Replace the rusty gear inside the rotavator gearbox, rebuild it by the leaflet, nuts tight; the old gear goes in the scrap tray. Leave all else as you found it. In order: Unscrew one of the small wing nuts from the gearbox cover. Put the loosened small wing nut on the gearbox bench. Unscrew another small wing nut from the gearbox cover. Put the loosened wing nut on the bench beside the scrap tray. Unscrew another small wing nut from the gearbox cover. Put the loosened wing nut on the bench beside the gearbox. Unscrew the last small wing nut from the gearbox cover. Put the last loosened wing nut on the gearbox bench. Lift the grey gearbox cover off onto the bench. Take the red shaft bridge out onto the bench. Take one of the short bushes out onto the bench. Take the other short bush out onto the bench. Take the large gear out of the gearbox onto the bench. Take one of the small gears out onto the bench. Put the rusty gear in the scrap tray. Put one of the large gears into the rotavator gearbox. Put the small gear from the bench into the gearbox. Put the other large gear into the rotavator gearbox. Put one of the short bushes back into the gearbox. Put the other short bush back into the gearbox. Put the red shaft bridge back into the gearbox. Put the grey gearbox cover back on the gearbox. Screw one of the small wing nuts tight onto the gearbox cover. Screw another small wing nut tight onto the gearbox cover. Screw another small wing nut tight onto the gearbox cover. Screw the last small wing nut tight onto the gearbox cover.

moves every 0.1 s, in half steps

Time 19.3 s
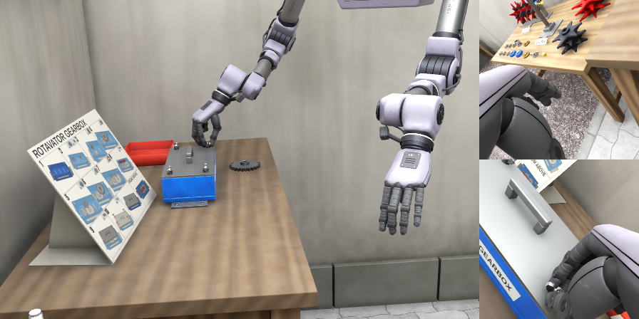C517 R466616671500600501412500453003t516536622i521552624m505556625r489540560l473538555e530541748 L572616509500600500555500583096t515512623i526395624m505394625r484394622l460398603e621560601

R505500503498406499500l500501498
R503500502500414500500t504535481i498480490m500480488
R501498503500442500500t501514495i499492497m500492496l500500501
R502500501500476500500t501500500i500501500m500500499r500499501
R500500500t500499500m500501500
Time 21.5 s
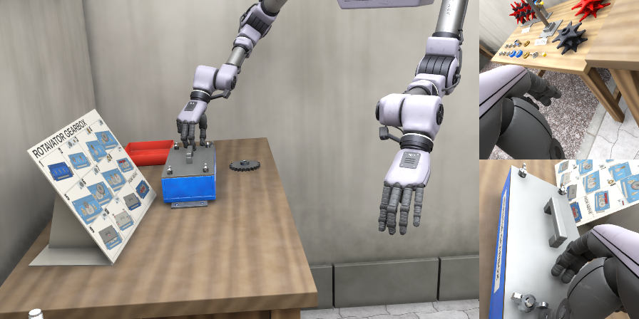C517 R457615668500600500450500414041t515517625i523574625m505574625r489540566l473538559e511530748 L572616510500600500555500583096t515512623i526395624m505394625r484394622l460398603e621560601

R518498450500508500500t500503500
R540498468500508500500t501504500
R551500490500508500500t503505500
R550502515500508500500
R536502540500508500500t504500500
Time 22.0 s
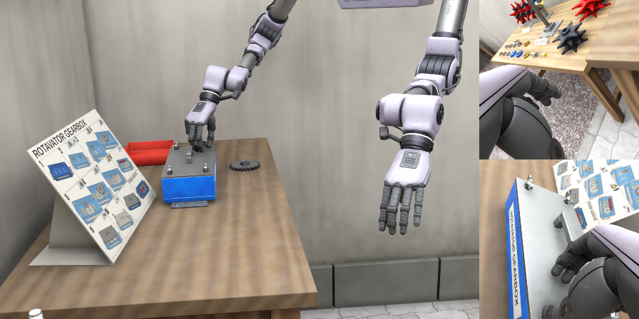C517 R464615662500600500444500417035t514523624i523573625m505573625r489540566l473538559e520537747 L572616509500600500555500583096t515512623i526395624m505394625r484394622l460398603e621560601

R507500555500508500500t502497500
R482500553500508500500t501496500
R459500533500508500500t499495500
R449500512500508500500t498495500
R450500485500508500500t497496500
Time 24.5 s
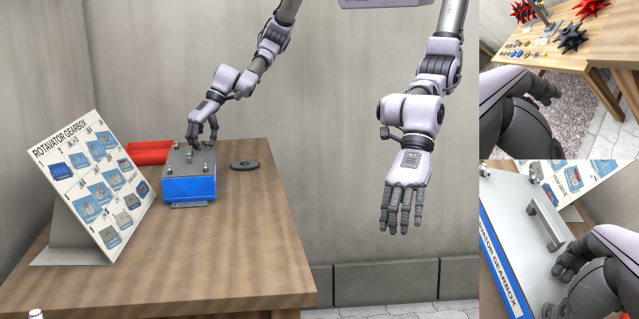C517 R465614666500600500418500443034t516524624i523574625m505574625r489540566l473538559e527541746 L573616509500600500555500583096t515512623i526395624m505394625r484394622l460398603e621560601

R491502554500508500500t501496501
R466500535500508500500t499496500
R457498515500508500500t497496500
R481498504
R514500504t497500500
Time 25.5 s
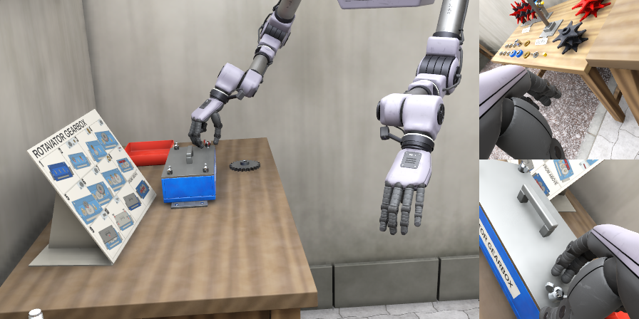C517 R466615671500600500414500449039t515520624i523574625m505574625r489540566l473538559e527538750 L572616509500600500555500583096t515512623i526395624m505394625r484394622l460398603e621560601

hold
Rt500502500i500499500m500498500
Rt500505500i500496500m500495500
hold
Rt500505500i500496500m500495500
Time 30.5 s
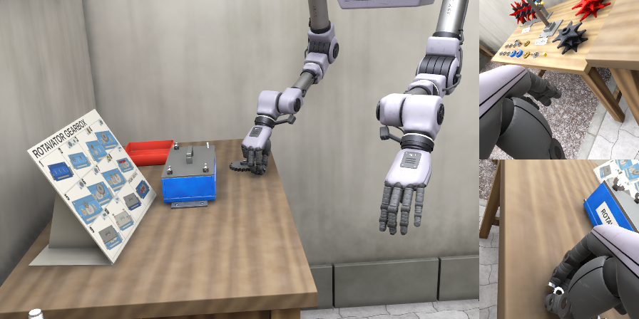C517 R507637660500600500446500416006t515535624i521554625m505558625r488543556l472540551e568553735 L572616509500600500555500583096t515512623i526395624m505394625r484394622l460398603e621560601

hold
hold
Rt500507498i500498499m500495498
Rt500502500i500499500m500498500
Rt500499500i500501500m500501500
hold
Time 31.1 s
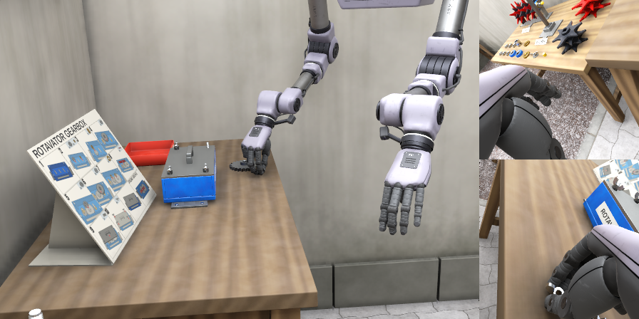C517 R507636660500600500446500416008t515534624i521554625m505559626r488543556l472540551e567553735 L572616509500600500555500583096t515512623i526395624m505394625r484394622l460398603e621560601

Rt500499500i500501500
Ri500501500m500501500
Rt500497500i500504500m500503500
Rt500492500i501510500m500507500r500499503l500499502
Rt500487500i501513500m500510500r500499505l501498505
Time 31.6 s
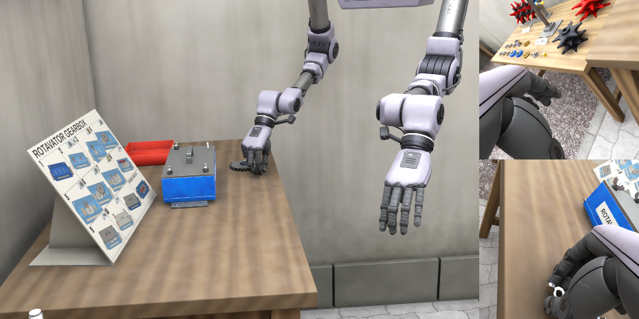C517 R507636660500600500446500416015t515530624i522559625m505563625r488543556l472540551e567553735 L572616509500600500555500583096t515512623i526395624m505394625r484394622l460398603e621560601

Rt500486500i501512500r500499505l501498506
Rt500491500r500499505l500499505
Rt500499500m500502500r500499505l500500504
Rt500504500r500498504
Rm500501500r500499503
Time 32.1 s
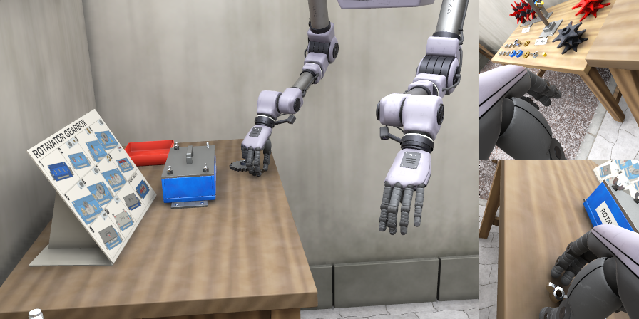C517 R507636660500600500446500416036t515520624i523571625m505571625r489541564l473538559e567553735 L572616509500600500555500583096t515512623i526395624m505394625r484394622l460398603e621560601

R500496500t500502500m500501500
R497480501500502500500t500501500
R489462502500504500500
R462444507502512501500
R437430509502522501500
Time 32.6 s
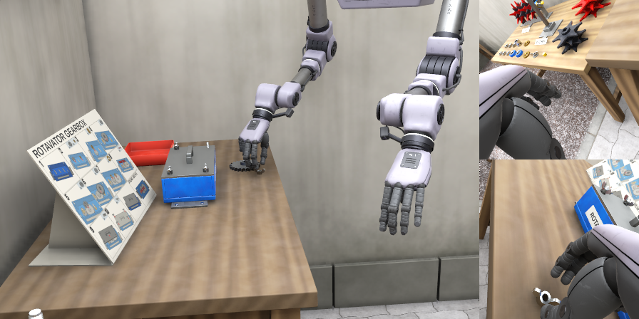C517 R503629661500600500442500418034t515522624i523571625m505571625r489540566l473538559e565551739 L573616509500600500555500583096t515512623i526395624m505394625r484394622l460398603e621560601

R423422512500528500500
R416418512500530500500
R409422512500536500500
R403432514500544500500
R395452515499560502500
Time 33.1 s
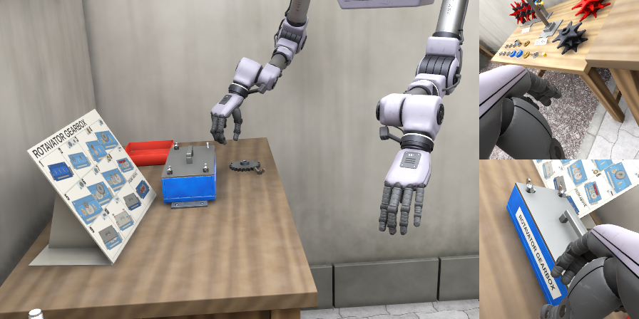C517 R481609664501600500420501440034t515522624i523571625m505571625r489540566l473538559e538542749 L572616509500600500555500583096t515512623i526395624m505394625r484394622l460398603e621560601

R387474517501574503500
R382494517502572501500
R385508516502556501500
R389514516502538501500
R406518516500524500500
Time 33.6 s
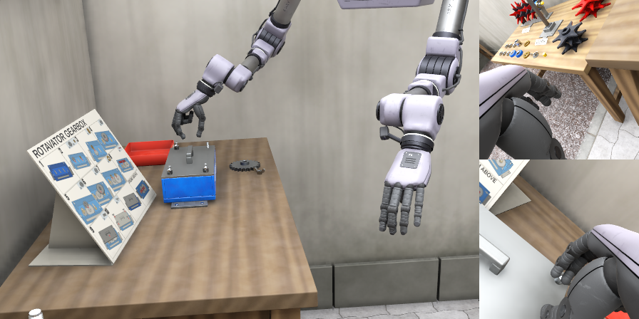C517 R453606668500600500401500487034t515522624i523571625m505571625r489540566l473538559e520544739 L572616509500600500555500583096t515512623i526395624m505394625r484394622l460398603e621560601

R436516511500514500500
R460512507500508500500
R482506502
hold
hold
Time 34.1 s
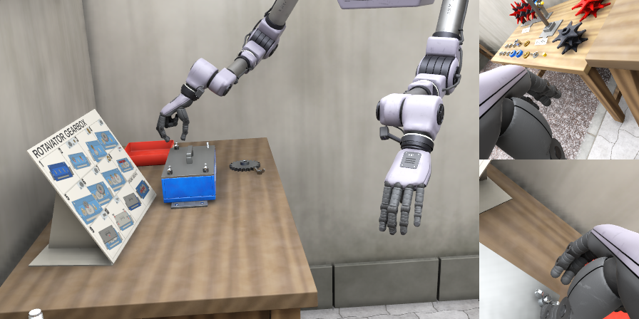C517 R440609670501600500400501497034t515522624i523571625m505571625r489540566l473538559e515544735 L572616509500600500555500583096t515512623i526395624m505394625r484394622l460398603e621560601

hold
hold
R500516500t500501500i500499500m500498500
R500532500t500505500
R503534499t502521495i499490498m500490497r500500498l500500498
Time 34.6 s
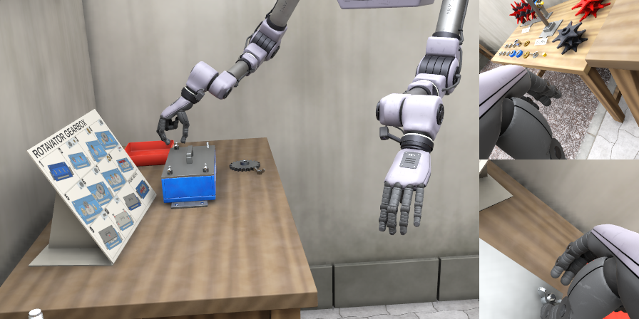C517 R440612670501600500400501497032t515524624i523570625m505570625r489540566l473538559e517547733 L572616509500600500555500583096t515512623i526395624m505394625r484394622l460398603e621560601

R500526500t500501500i500498500m500498500r500499500l500499500
R500516500t500500501i500497501m500496501l500500501
Rt499492502i500499501m500498501r500500501
Ri500496500m500496500
Ri499495500m500495500
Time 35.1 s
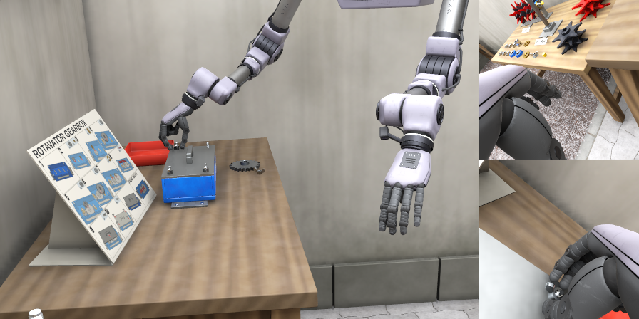C517 R440615670500600500400500496021t515527624i522564625m505563625r489540566l473538560e519549731 L572616509500600500555500583096t515512623i526395624m505394625r484394622l460398603e621560601

Ri500495500m500496500
Rt500499500i500495500m500495500
Ri499494500m500495500
Ri500495500m500495500
Ri499494500m500501500
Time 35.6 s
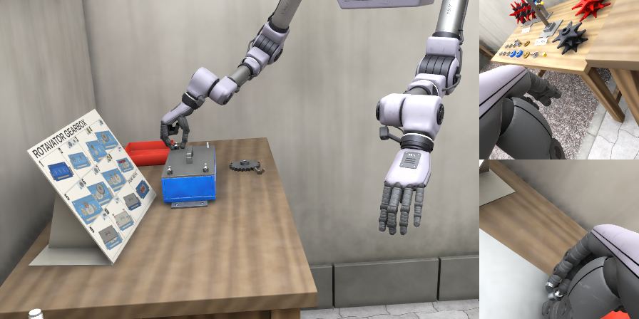C517 R440615670500600500400500496016t515526624i521557626m505558626r489540566l473538560e519549731 L572616509500600500555500583096t515512623i526395624m505394625r484394622l460398603e621560601

R502502501i499494499
Rt501515496i499493497m500492496r500500499l500500499
Rt504534487i499484492m500482491r500500497l500500497
Rt506546474i498476486m500475485
Rt506542475m500475485r500500497
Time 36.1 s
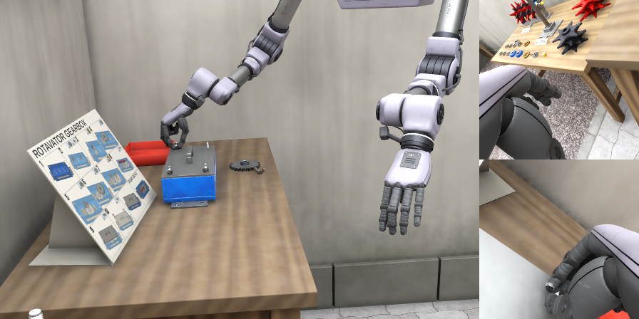C517 R440616670500600500400500496004t516535622i521552624m505556625r489540563l473538557e519549731 L572616509500600500555500583096t515512623i526395624m505394625r484394622l460398603e621560601

Ri498476486m500474484r500500497l500500498
R502500501500494500500l500500498
R502500501500462500500t505541475r500500497l500500498
R504500500500426500500i498476487l500500498
R506500502500408500500r500501497l500501498
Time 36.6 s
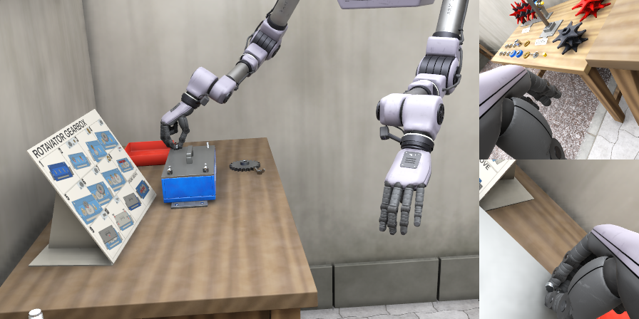C517 R440616670500600500405500469003t516535622i521552624m505556625r489540559l473538555e516544737 L572616509500600500555500583096t515512623i526395624m505394625r484394622l460398603e621560601

R505500503500410500500
R505500503498422499500r500501498l500501498
R502500504498440499500
R502500504501450498500
R502500504501456498500t503534483i499482491m500480489r500501499l500501499
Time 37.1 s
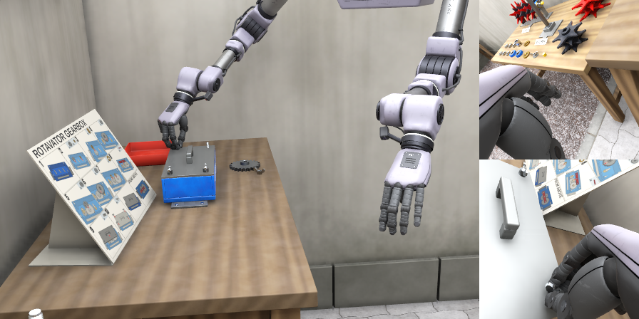C517 R441616670500600500442500419003t516535622i521552624m505556625r488541557l472539552e506531743 L572616509500600500555500583096t515512623i526395624m505394625r484394622l460398603e621560601

R501500503500470500500t501512496i499494497m500493497r500501500l500501500
Rt500499500i500501500m500501500r500500501l500500501
Rr500499501
R502500501501500498500
Rt500500499i500500499m500500499
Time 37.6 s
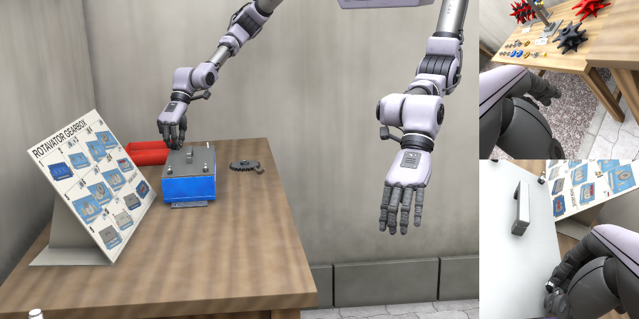C517 R441615671500600500453500412008t516533623i521554625m505558626r488541557l472539553e503528743 L572616509500600500555500583096t515512623i526395624m505394625r484394622l460398603e621560601

Rt500498499i500502499m500502499
Rt499493501i501509500m500507500r500499502l500499502
R500500500t499490502i501516500m500512500r500499505l500499504
Rt499489502i502517501m500513500r500499506l500499504
Rt500491501m500512500r500500506l500499504
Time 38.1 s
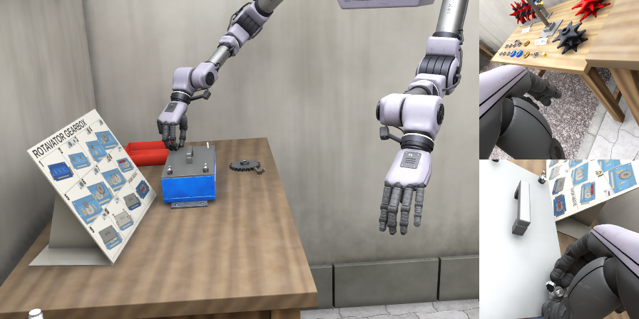C517 R441616671500600500453500412030t515524624i522569625m505569625r489540562l473538556e503528743 L572616509500600500555500583096t515512623i526395624m505394625r484394622l460398603e621560601

Rt500495500m500505500r500500504
Rt500498500l500500502
Rm500499500l500500501
Rt500501500i500501500
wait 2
R471500500500504500500
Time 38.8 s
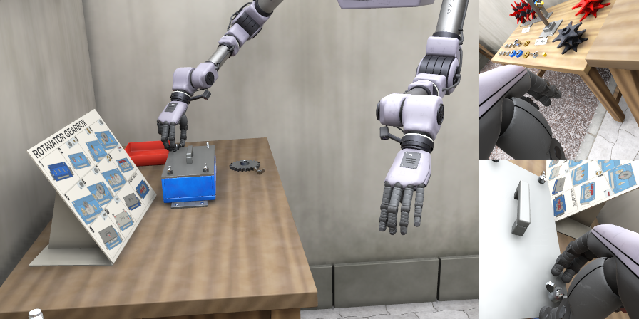C517 R441616671500600500453500412039t515520624i523574625m505574625r489540566l473538559e503528743 L572616509500600500555500583096t515512623i526395624m505394625r484394622l460398603e621560601

R444498497500506500500
R445498481500508500500
R465498463500508500500
R494500451500508500500
R517500449502508501500t500503500
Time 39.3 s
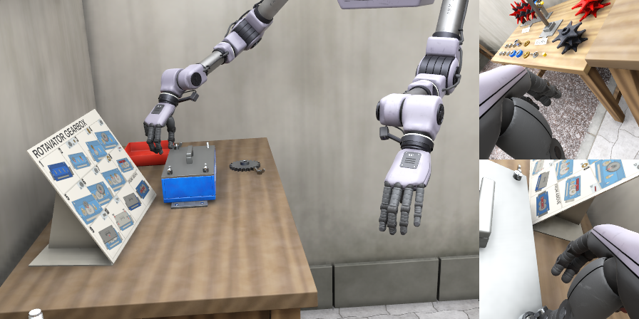C517 R432615665501600500447500415042t514517624i523574625m505574625r489540566l473538559e502536733 L572616510500600500555500583096t515512623i526395624m505394625r484394622l460398603e621560601

R538500467501508503500
R553500489499508502500t502504500
R549500520500508500500t503503500
R537502543500510500500
R508502553500510500500t502497501
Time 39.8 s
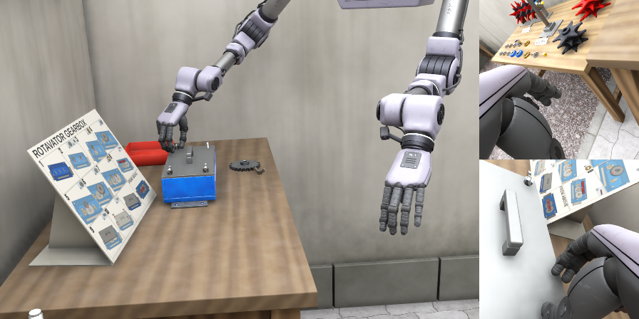C517 R442615666500600500440500420035t516525624i523574625m505574625r489540566l473538559e507536739 L572616509500600500555500583096t515512623i526395624m505394625r484394622l460398603e621560601

R485502552498508499500t501495501
R460500536498508499500t500495501
R449498512500508500500t498495500
R450498485500508500500
R463498462500508500500t497501500
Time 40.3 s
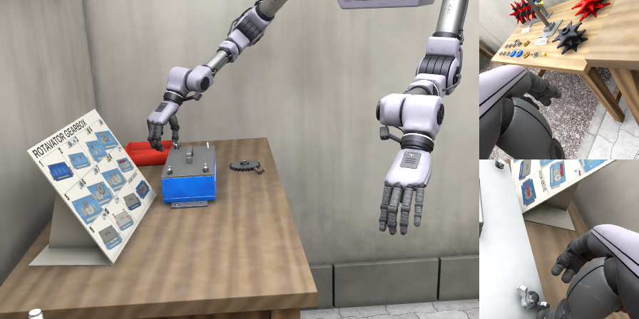C517 R432615670501600500434500425044t516515625i523574625m505574625r489540566l473538559e504533738 L572616510500600500555500583096t515512623i526395624m505394625r484394622l460398603e621560601

R488498449502506501500
R514498449502506501500t499505499
R537498465499508502500t500507499
R550500485497510501500t503507499
R551502514500510500500t504505500
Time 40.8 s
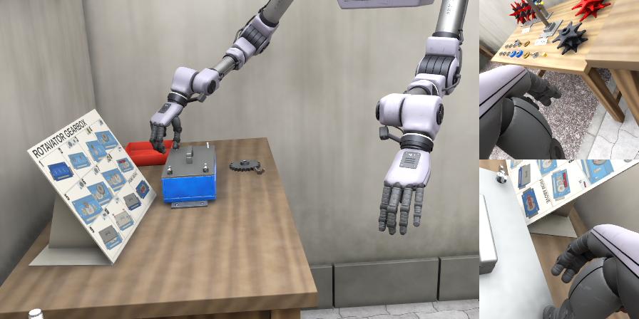C517 R437614661500600500429500429036t513524623i523574625m505574625r489540566l473538559e508541734 L572616509500600500555500583096t515512623i526395624m505394625r484394622l460398603e621560601

R542504539501508498500t504501500
R516502553500508500500t503497501
R489502555500508500500t501495501
R463500538500508500500t499494501
R449500517500508500500t498495501
